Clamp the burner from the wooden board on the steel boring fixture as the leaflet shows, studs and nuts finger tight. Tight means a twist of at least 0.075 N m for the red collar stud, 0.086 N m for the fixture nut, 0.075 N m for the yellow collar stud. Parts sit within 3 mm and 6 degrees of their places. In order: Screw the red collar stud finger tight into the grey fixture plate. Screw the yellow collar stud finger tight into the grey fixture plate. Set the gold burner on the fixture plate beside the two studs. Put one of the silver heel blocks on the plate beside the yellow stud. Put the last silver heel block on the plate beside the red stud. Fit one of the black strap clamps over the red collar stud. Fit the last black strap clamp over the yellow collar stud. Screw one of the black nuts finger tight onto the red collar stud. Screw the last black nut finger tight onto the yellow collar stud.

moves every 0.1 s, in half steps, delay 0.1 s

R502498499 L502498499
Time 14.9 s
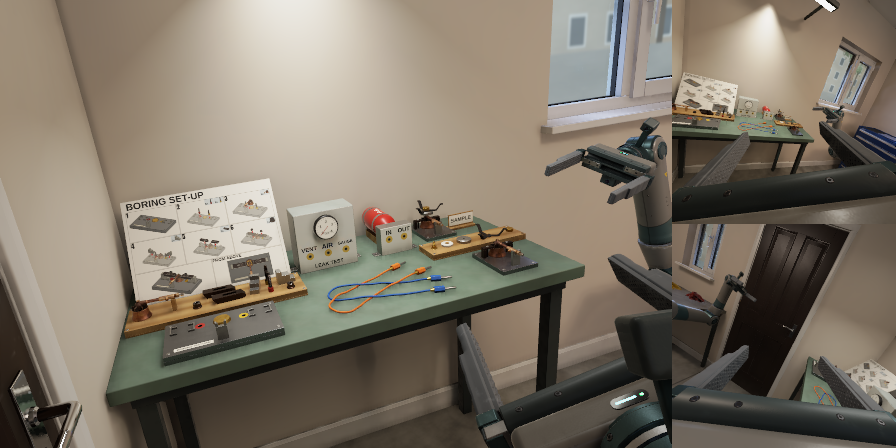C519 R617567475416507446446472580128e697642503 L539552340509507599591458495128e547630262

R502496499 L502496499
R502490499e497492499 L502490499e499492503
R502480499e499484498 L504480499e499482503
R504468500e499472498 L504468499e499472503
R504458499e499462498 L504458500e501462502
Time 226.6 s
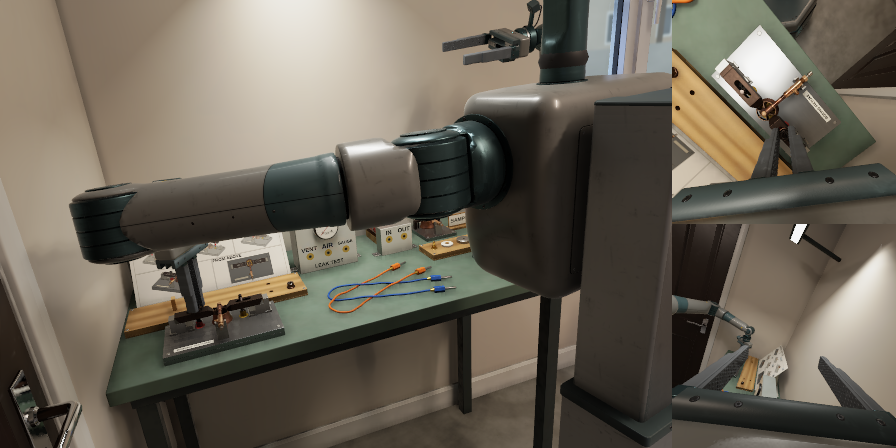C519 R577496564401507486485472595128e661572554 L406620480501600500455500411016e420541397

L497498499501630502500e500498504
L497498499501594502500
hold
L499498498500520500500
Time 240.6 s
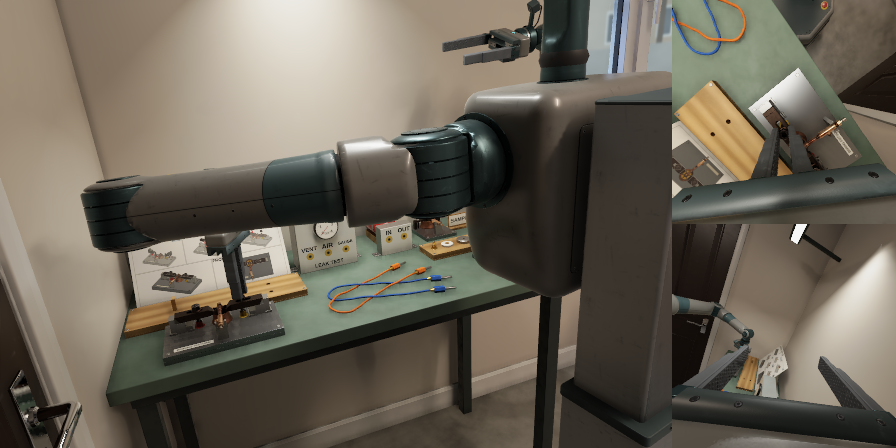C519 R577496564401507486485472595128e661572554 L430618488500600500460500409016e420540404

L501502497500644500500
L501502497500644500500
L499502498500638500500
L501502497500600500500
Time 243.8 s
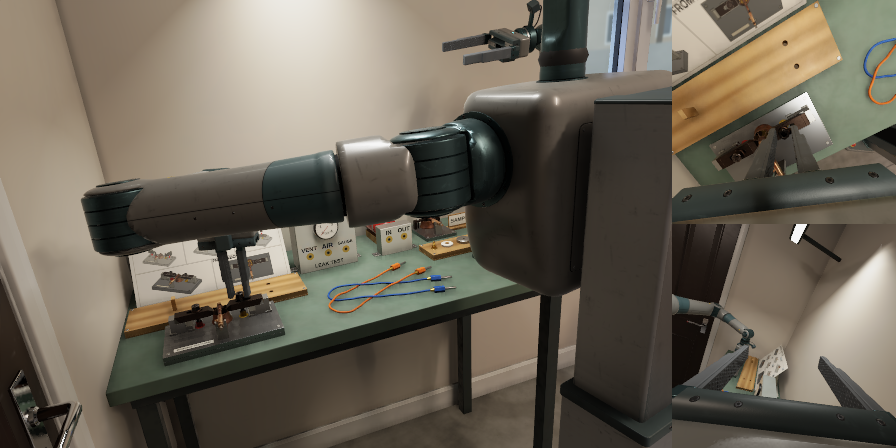C519 R576496564401507486485472595128e661572554 L430619488500600500599500515026e420541404

L502496499500360500500
L500496500500360500500
L502498499500360500500e500502506
L502498499500360500500
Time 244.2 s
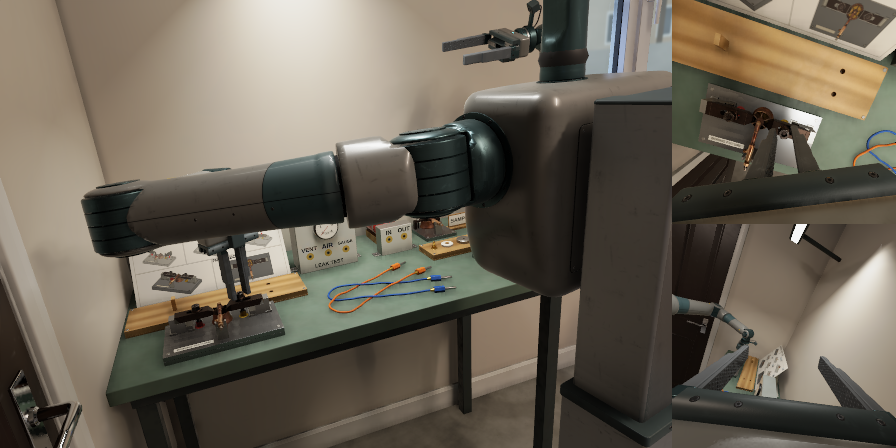C519 R576496564401507486485472595128e661572554 L430618488500600500558500582026e420541404

L501498497500360500500
L501498497500360500500
L501498497500360500500e500502506
L502498499500384500500
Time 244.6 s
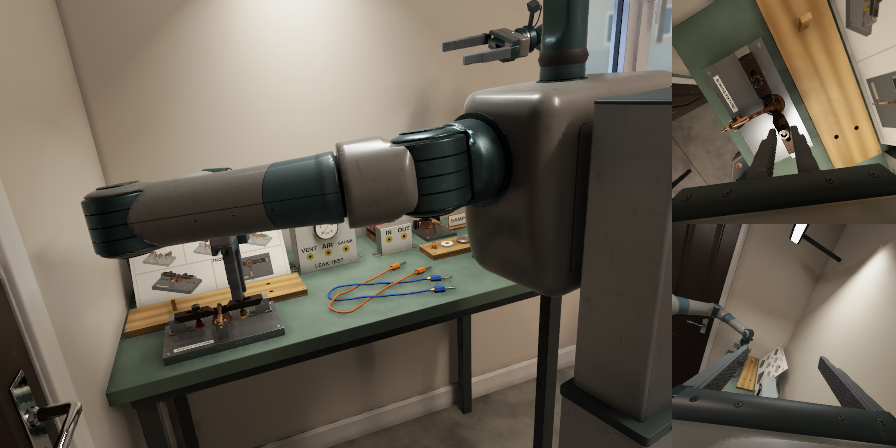C519 R577496564401507486485472595128e661572554 L430618488500600500481500598026e420542404

L502496499500426500500
hold
hold
L501498497500498500473
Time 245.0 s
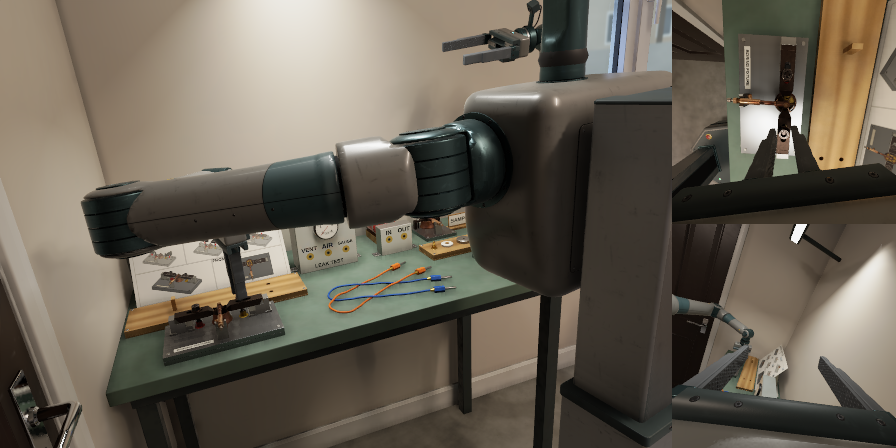C519 R576496564401507486485472595128e661572554 L430618488500600500450500587026e420542404

hold
hold
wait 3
L501498497500546500500
L501498497500590500500
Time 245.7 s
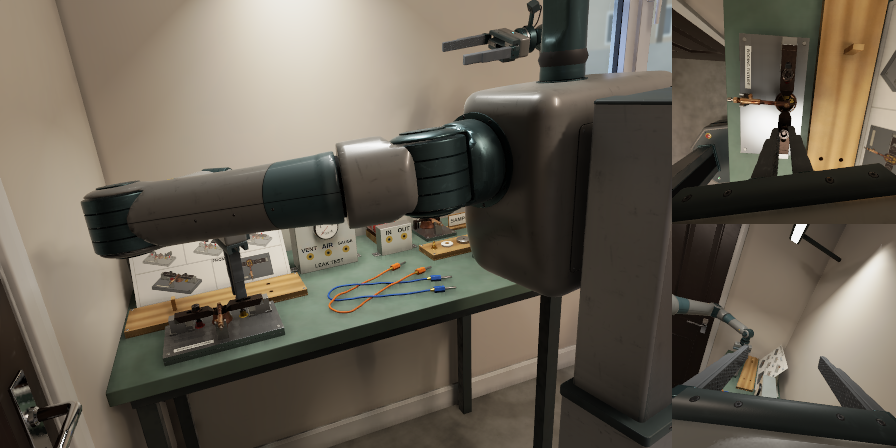C519 R577496564401507486485472595128e661572554 L430618488500600500454500589016e420542404

L502498499501626502500e500494504
L502498499501636502500
L502498499501640502500
L502498499500640500500
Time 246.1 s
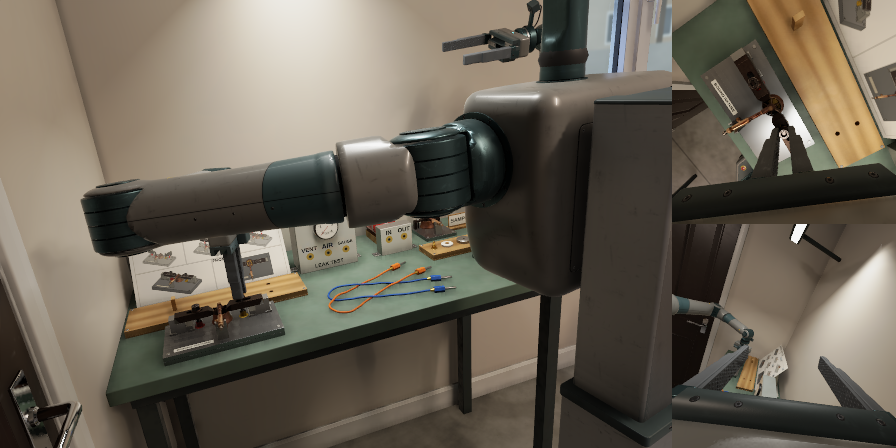C519 R577496564401507486485472595128e661572554 L430618488500600500527500596016e420541404

L502498499500640500500
L502498499500640500500e500496504
L502498499502640499500
L502498499502640499500
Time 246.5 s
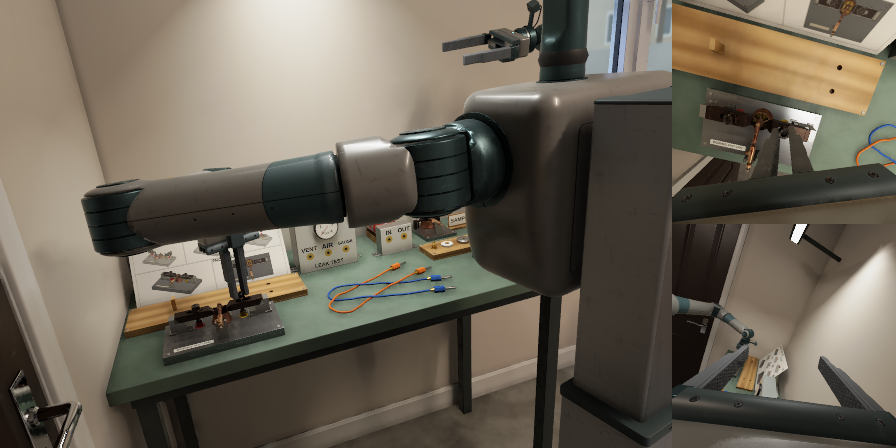C519 R576496564401507486485472595128e661572554 L430618488500600500588500547016e420541404

L502498499502640499500
L502498499500640500500
L502498499500640500500e500494504
L502498499500640500500
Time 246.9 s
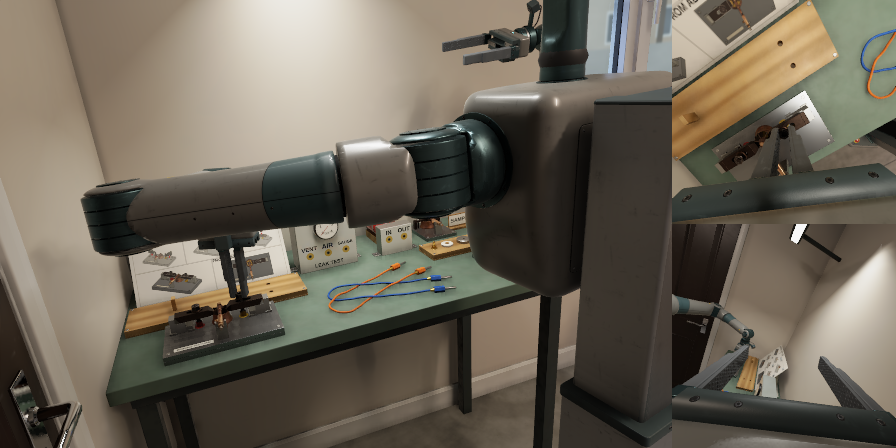C519 R576496564401507486485472595128e661572554 L430618488500600500595500469016e420541404

L502498499502640499500
L502498499502640499500
L502498499500642500500
L502498499500642500500e500494504
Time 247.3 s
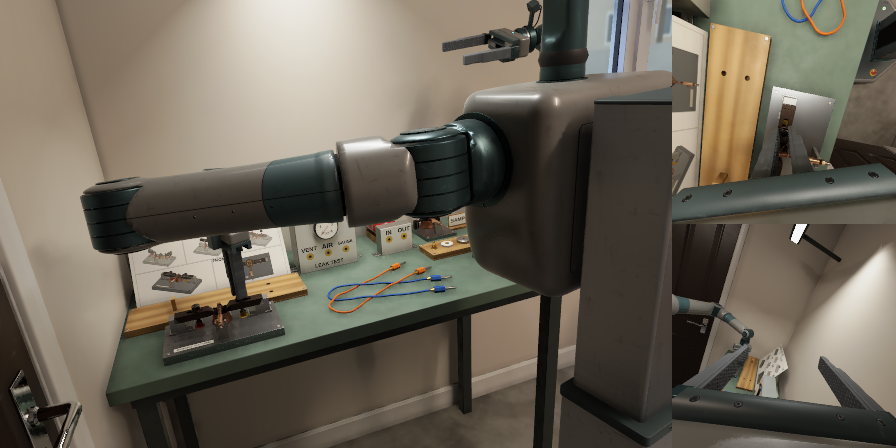C519 R576496564401507486485472595128e661572554 L430618488500600500544500410016e420540404

L502498499500640500500
L502498499500640500500
L502498499500640500500
L502498499500640500500
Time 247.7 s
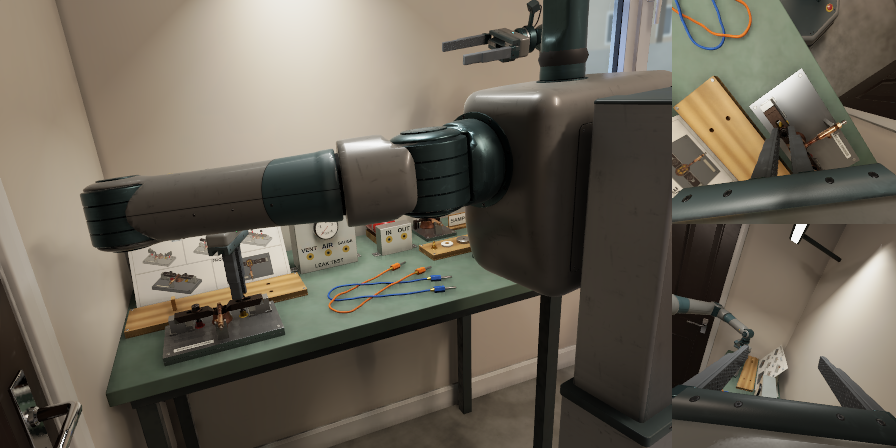C519 R576496564401507486485472595128e661572554 L430618488500600500465500406016e420540404

L501498497500640500500
L501498497500640500500e500494504
L501498497500640500500
L501498497500634500500
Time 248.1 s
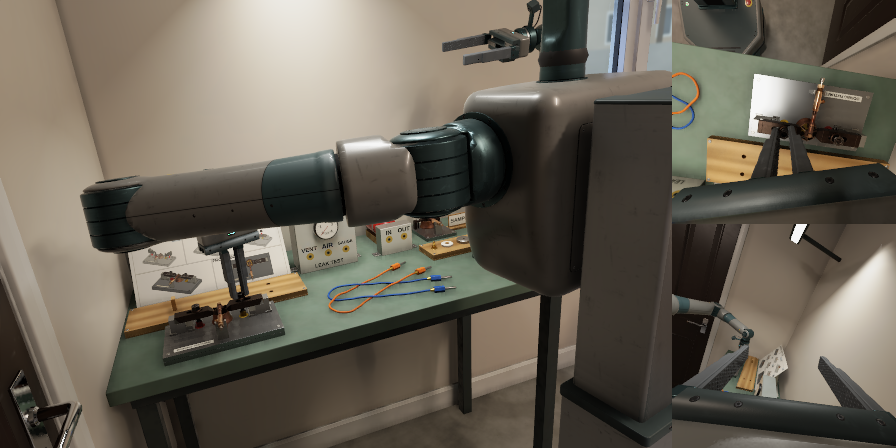C519 R576496564401507486485472595128e661572554 L430618488500600500408500460016e420539404

L502498499500596500500
hold
L502498499500518500500
hold
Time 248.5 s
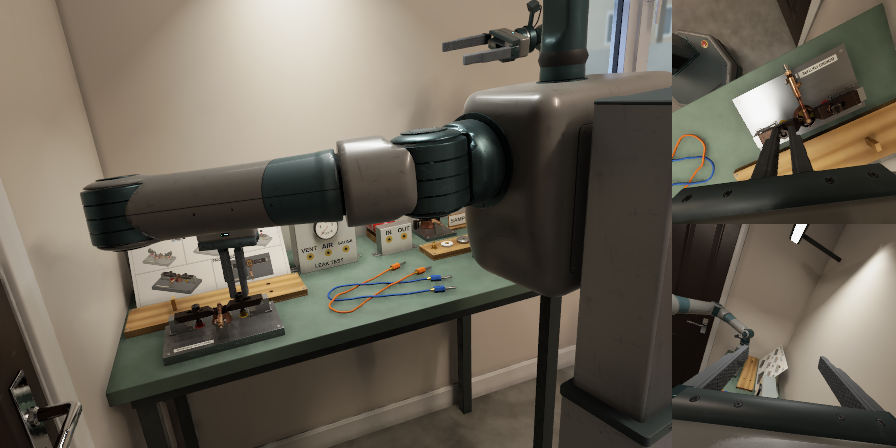C519 R576496564401507486485472595128e661572554 L430619488500600500400500501016e420539404

hold
hold
L501498497500500500510
hold
hold
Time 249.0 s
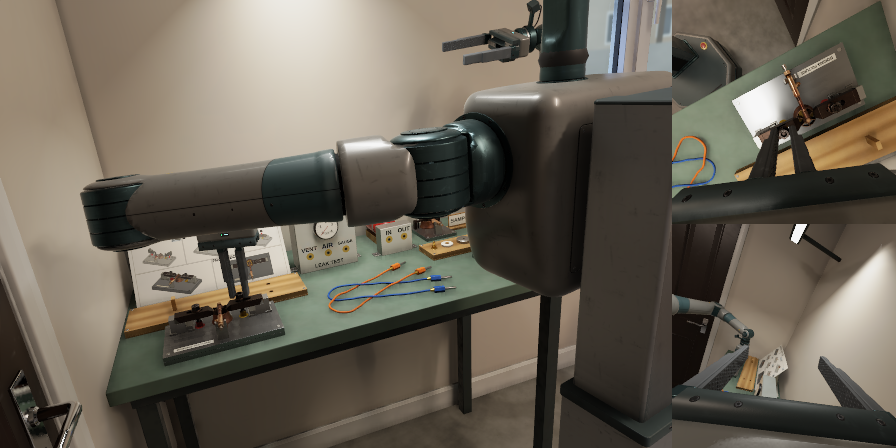C519 R576496564401507486485472595128e661572554 L430619489500600500400500501026e420539404

hold
L502498499500476500500
L502498499500434500500
L502498499500394500500
L501498497500370500500e500500506
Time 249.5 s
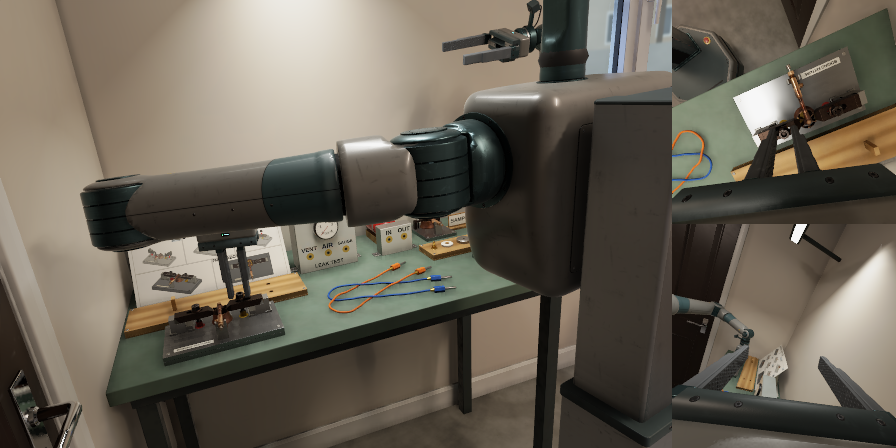C519 R576496564401507486485472595128e661572554 L430619489500600500404500473026e420540404

L501498497500362500500
L501498497500360500500
L502498499500360500500
L502498499500360500500e500498504
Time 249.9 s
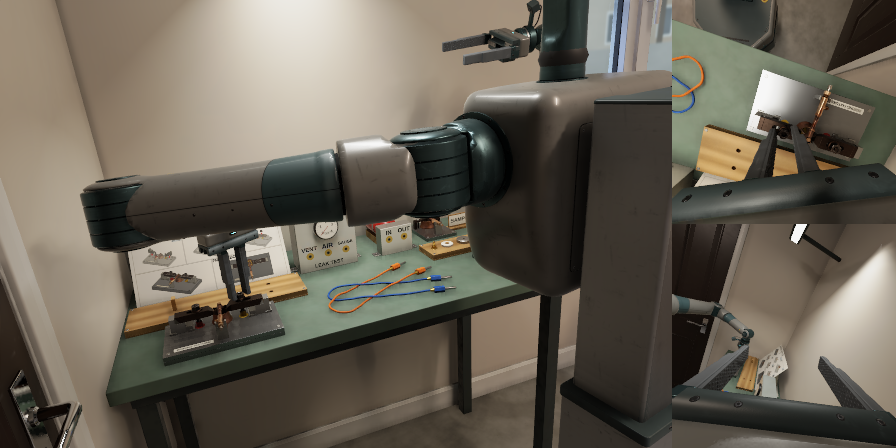C519 R577496564401507486485472595128e661572554 L430619488500600500444500417026e420540404

L502498499500360500500
L501498497500360500500
L501498497500360500500
L501498497500360500500
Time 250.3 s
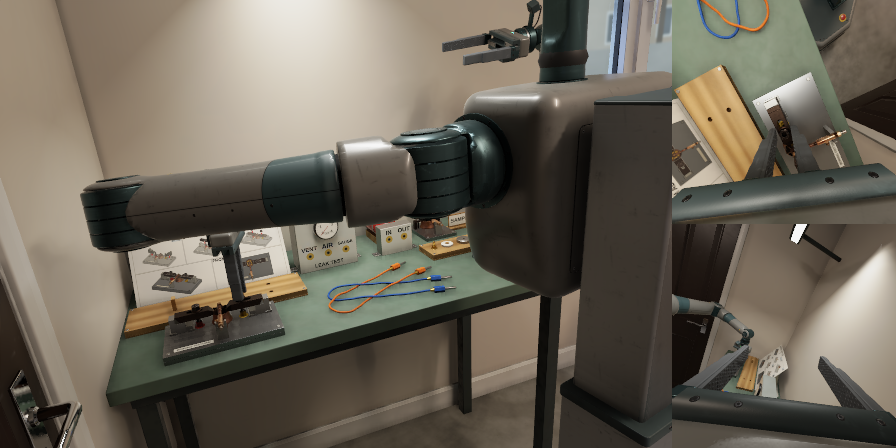C519 R576496564401507486485472595128e661572554 L430619488500600500521500402026e420540404

L502498499500360500500
L502498499500360500500e500502506
L502498499500360500500
L502498499500360500500
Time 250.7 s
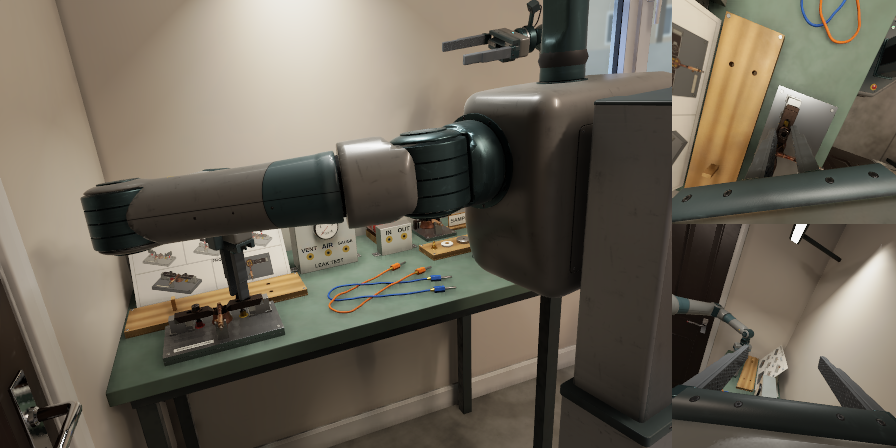C519 R576496564401507486485472595128e661572554 L430619488500600500585500447026e420540404

L501498497500360500500
L499498498500360500500e500500506
L499498498500360500500
L500498500500360500500
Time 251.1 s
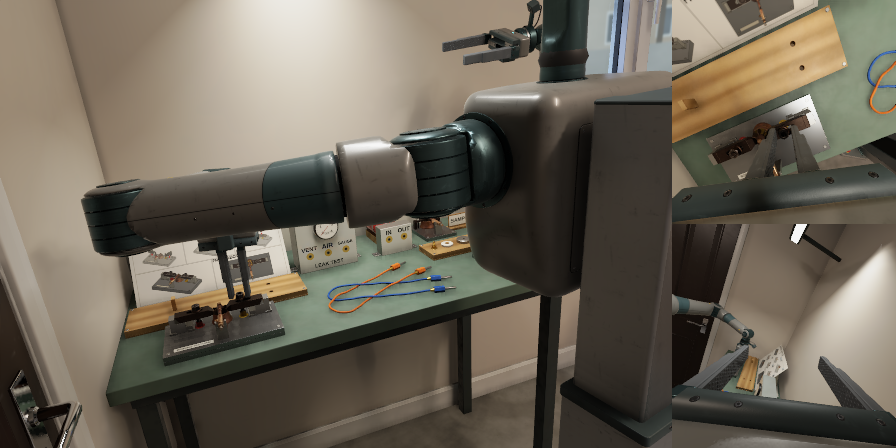C519 R576496564401507486485472595128e661572554 L430619488500600500597500525026e420541404

L502498499500360500500
L502498499500360500500
L501498497500360500500e500502506
L501498497500360500500
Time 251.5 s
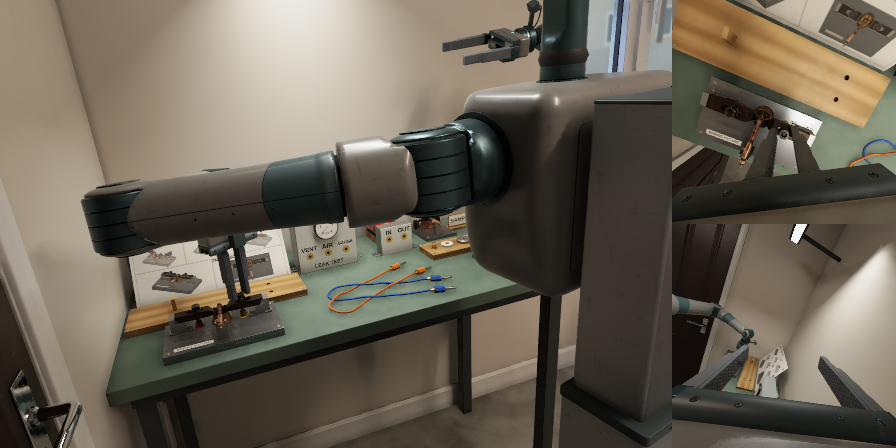C519 R576496564401507486485472595128e661572554 L430618489501600500549499587026e420542404

L501498497500360500500
L502498499500360500500
L502498499498384501500
L501498497498426501500e500498511
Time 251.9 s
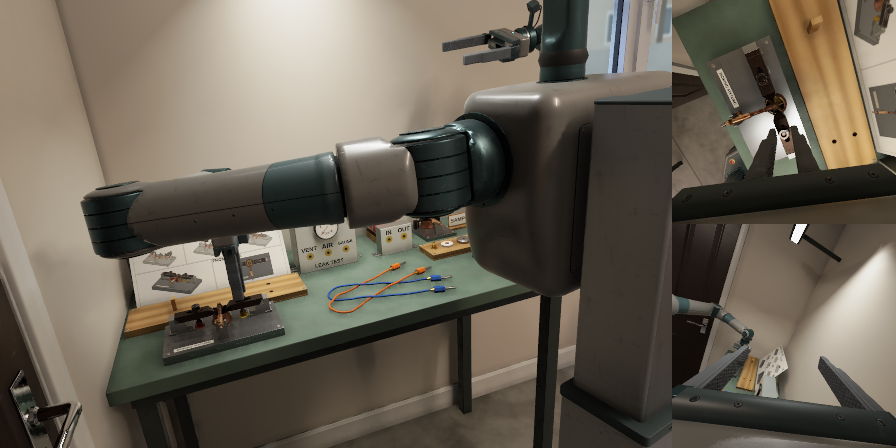C519 R576496564401507486485472595128e661572554 L430619488500600501472500596026e420542404

hold
hold
L503498497500498500473
L502498499
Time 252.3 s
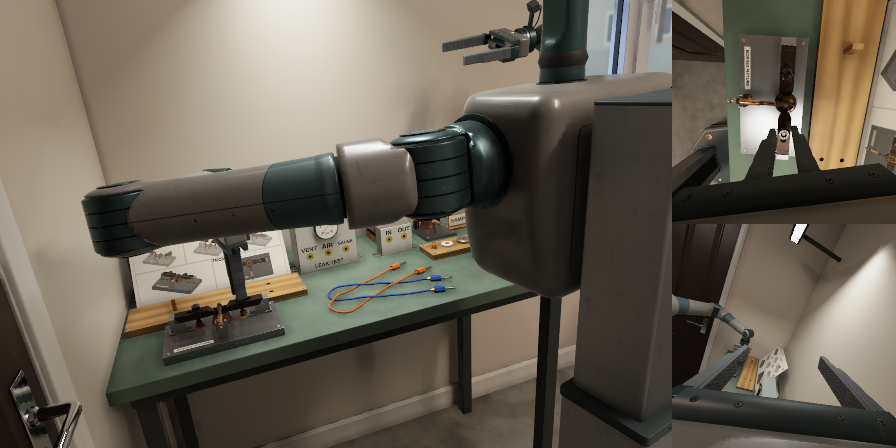C519 R576496564401507486485472595128e661572554 L430619488500600500451500587022e420541404

hold
hold
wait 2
L502498499502546499500
L502498499502590499500
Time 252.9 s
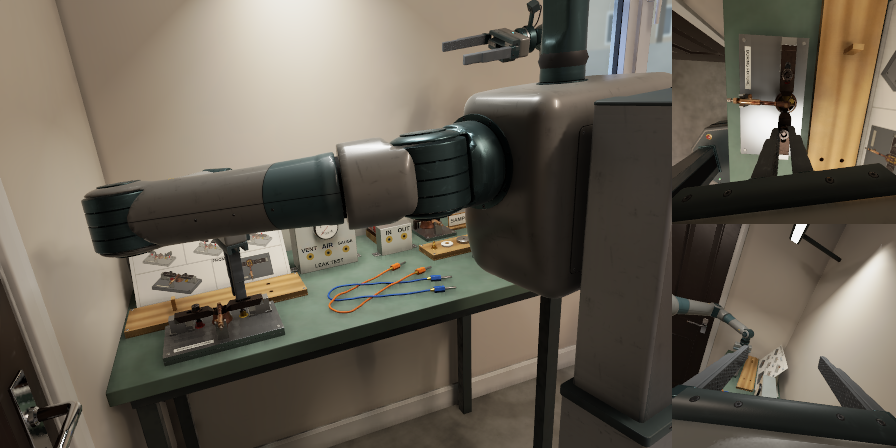C519 R576496564401507486485472595128e661572554 L430619488500600500461500592016e420541404

L502498499502626499500
L502498499500636500500e500498506
L502498499500640500500
L502498499500640500500
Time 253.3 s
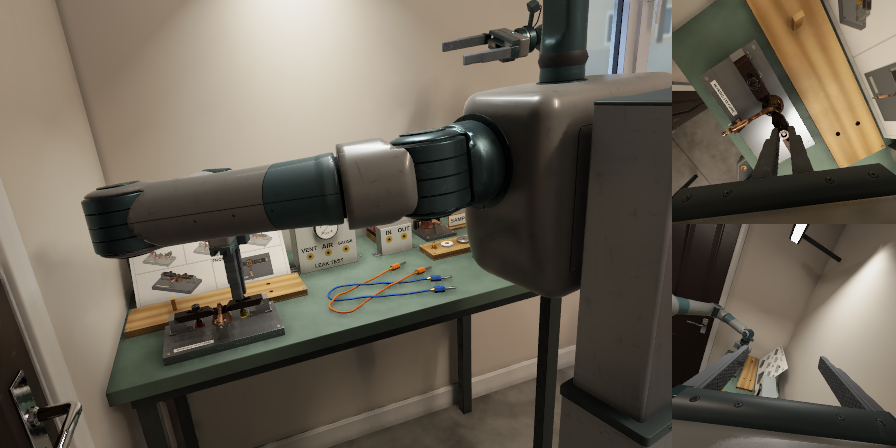C519 R576496564401507486485472595128e661572554 L430619488500600500527500596016e420541404

L502498499502640499500
L501498497500640500500e500494504
L501498497500640500500
L501498497500640500500
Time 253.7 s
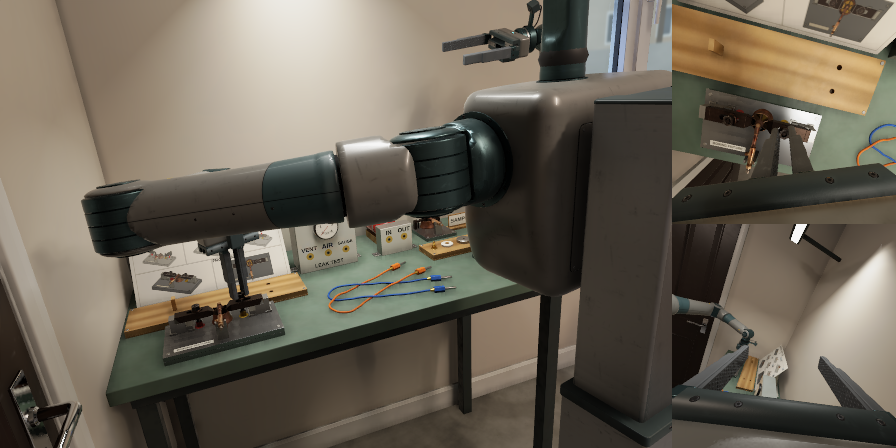C519 R576496564401507486485472595128e661572554 L430619489500600500588500547016e420541404

L501498497500640500500
L501498497500640500500
L501498497500640500500e500494504
L501498497500640500500
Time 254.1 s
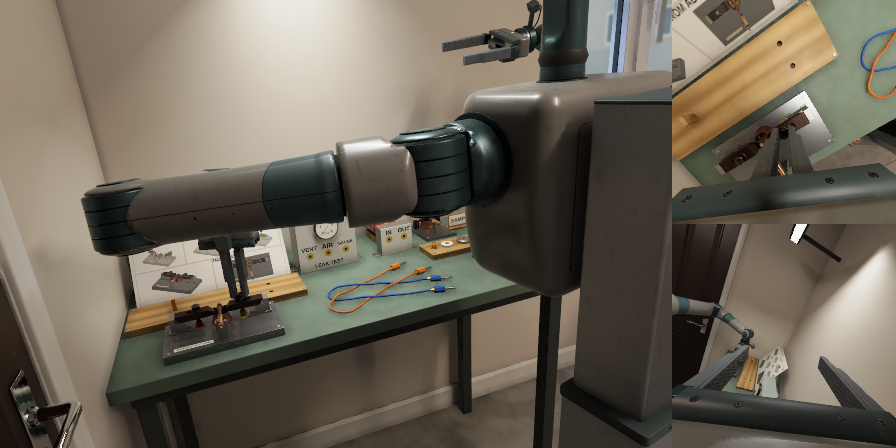C519 R577496564401507486485472595128e661572554 L430619489500600500595500469016e420541404

L501498497500640500500
L501498497500640500500
L501498497500640500500
L501498497500640500500e500494504
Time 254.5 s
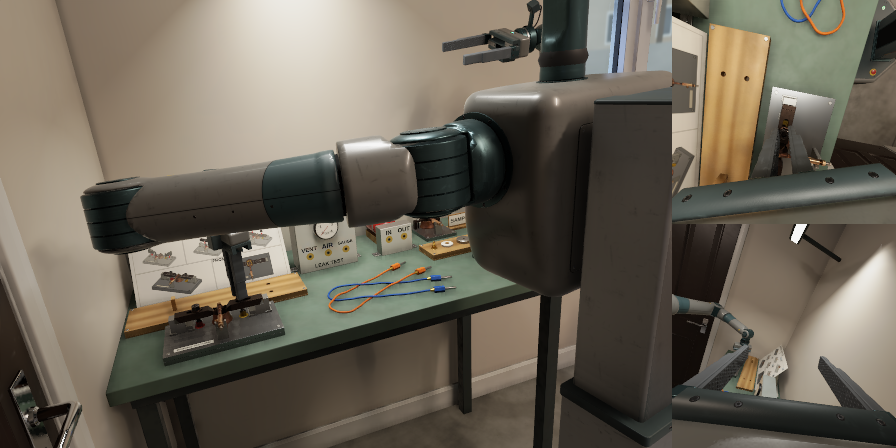C519 R577496564401507486485472595128e661572554 L430619488500600500543500410016e420540404

L501498497500640500500
L501498497500640500500
L502498499500642500500
L500498500500642500500
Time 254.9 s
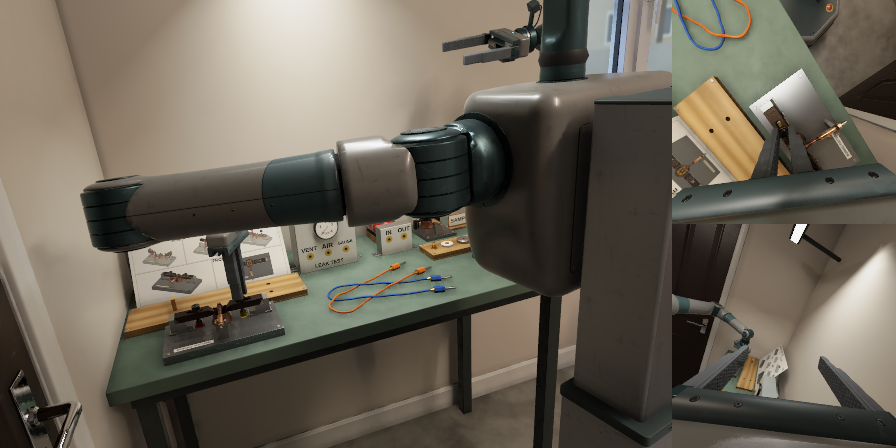C519 R577496564401507486485472595128e661572554 L430619488500600500465500406016e420540404

L502498499500640500500
L502498499501640502500e500494504
L502498499501640502500
L502498499500634500500
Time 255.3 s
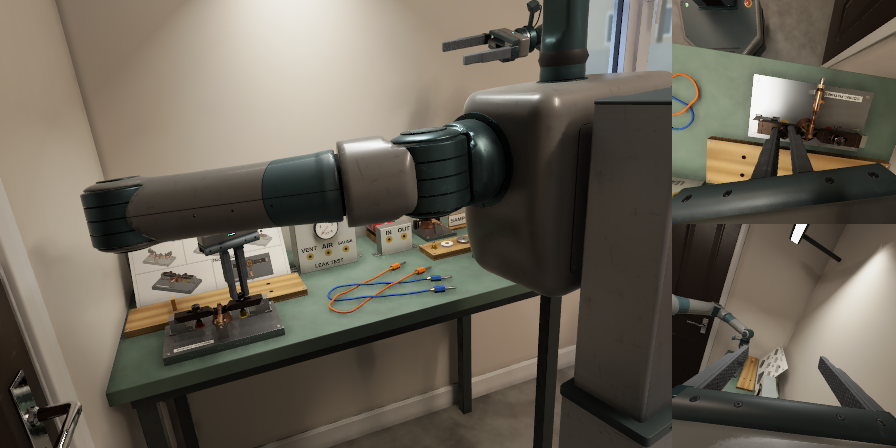C519 R576496564401507486485472595128e661572554 L430619488500600500408500461016e420539404

L500498500500596500500
hold
hold
L502498499
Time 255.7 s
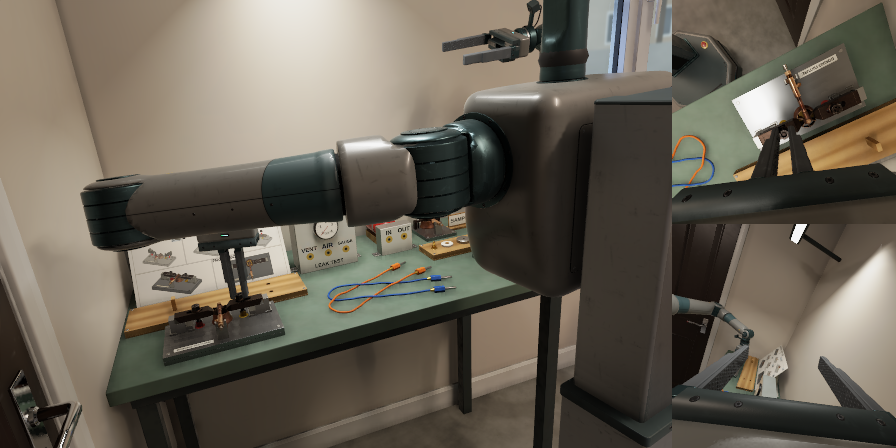C519 R577496564401507486485472595128e661572554 L430619488500600500400500502016e420539405

hold
hold
L502498499502500499510
hold
hold
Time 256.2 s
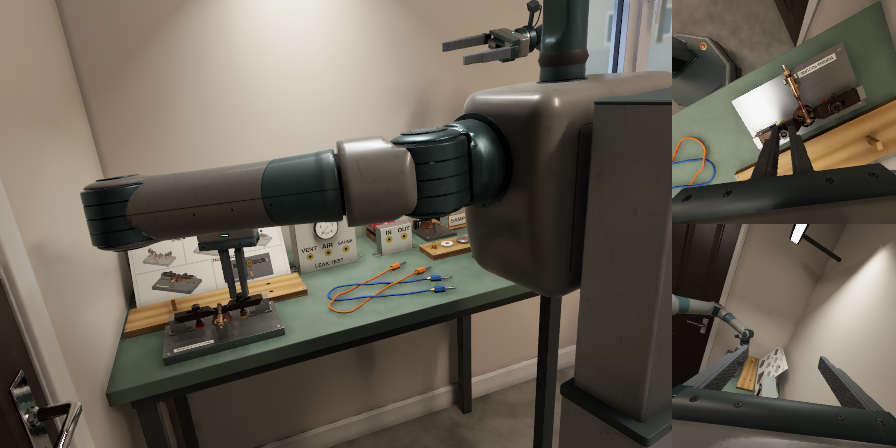C519 R576496564401507486485472595128e661572554 L430619489500600500400500502026e420539404

hold
L501498497500476500500
L501498497500434500500
L501498497500394500500
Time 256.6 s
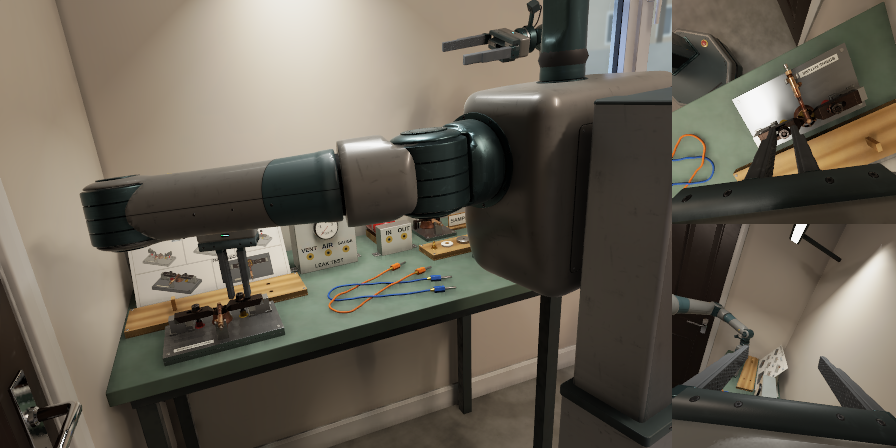C519 R577496564401507486485472595128e661572554 L430619488500600500401500489026e420539404

L501498497500370500500e500500506
L499498498500362500500
L499498498500360500500
L502498499500360500500
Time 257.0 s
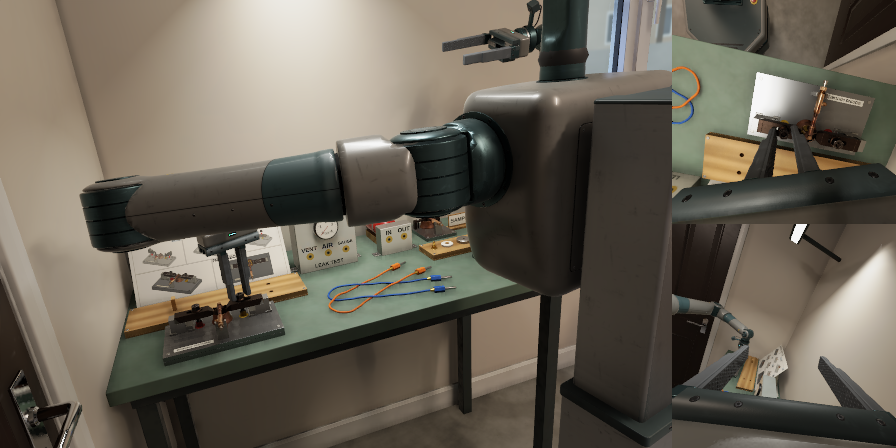C519 R577496564401507487485472595128e661572554 L430619488500600500435500424026e420540404

L502498499500360500500e500502506
L502498499499360498500
L502498499500360500500
L501498497500360500500
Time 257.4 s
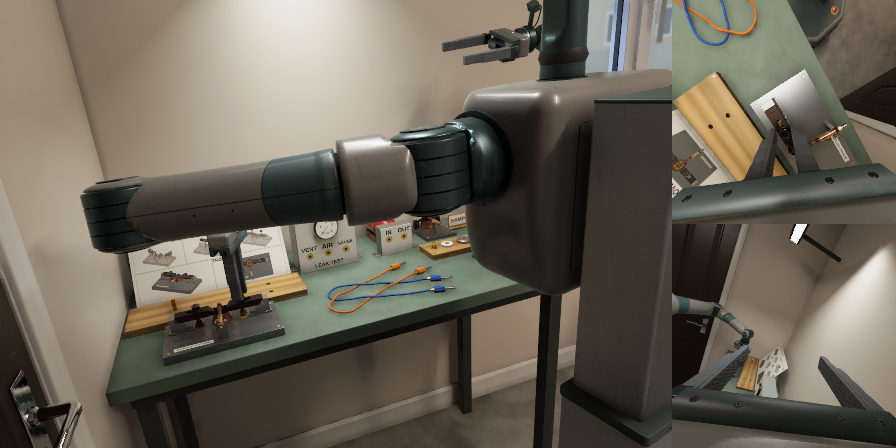C519 R577496564401507486485472595128e661572554 L430619488500600500510500401026e420540404

L502498499500360500500e500500504
L502498499500360500500
L502498499500360500500
L502498499500360500500
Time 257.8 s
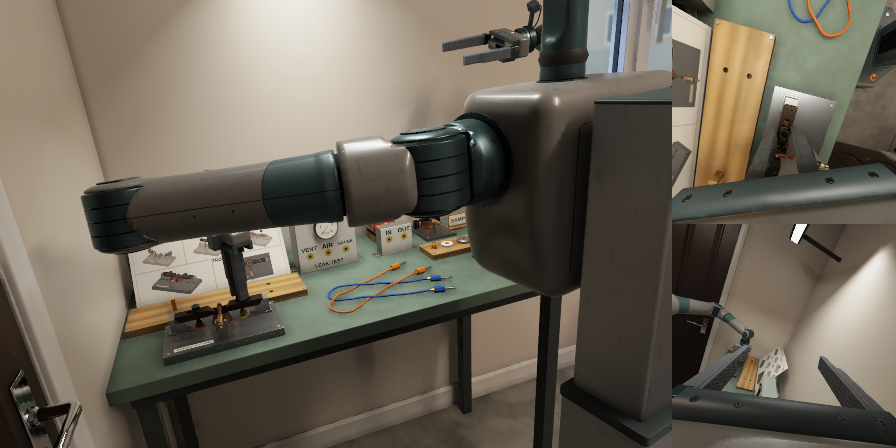C519 R576496564401507486485472595128e661572554 L430619489500600500579500439026e420540405

L501498497500360500500
L501498497500360500500e500502500
L501498497500360500500
L502498499500360500500
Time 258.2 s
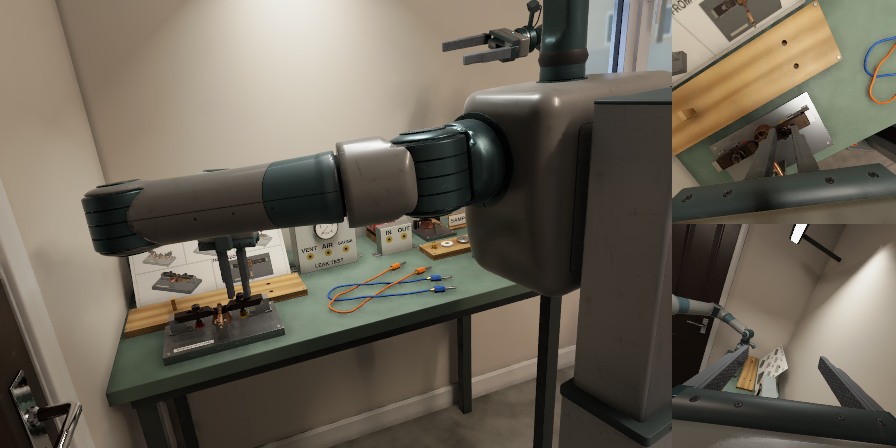C519 R576496564401507486485472595128e661572554 L430619488500600500599500514026e420541404

L502498499500360500500e500502506
L502498499501360502500
L501498497501360502500
L501498497500360500500
